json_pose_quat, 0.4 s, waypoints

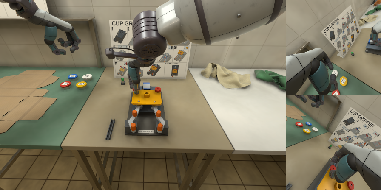R 720 42 91, 0 1 -100, 98 21 0, 15, tips 21 40 153, 34 76 154, 9 76 154. L 823 337 195, 0 0 -100, -87 50 0, 8, tips 24 -38 133, 26 -78 136, 8 -54 93. Base. Camera 265 2 391, 80 2 -60, 2 -100 0
{"right": {"position": [0.720, 0.042, 0.091], "rotation": [0.004, -0.630, -0.777, -0.001], "gripper": 0.015, "thumb": [0.021, 0.040, 0.153], "index": [0.034, 0.076, 0.154], "middle": [0.009, 0.076, 0.154]}, "left": {"position": [0.823, 0.337, 0.195], "rotation": [0.001, -0.501, 0.866, 0.001], "gripper": 0.008, "thumb": [0.024, -0.038, 0.133], "index": [0.026, -0.078, 0.136], "middle": [0.008, -0.054, 0.093]}, "base": [0.000, 0.000, 0.000]}

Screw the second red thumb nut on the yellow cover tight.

{"right": {"position": [0.721, 0.043, 0.091], "rotation": [0.001, -0.880, -0.476, 0.001], "gripper": 0.001, "thumb": [0.024, 0.060, 0.147], "index": [0.032, 0.066, 0.151], "middle": [0.008, 0.068, 0.151]}, "left": {"gripper": 0.007, "thumb": [0.024, -0.038, 0.134], "index": [0.026, -0.078, 0.135]}}
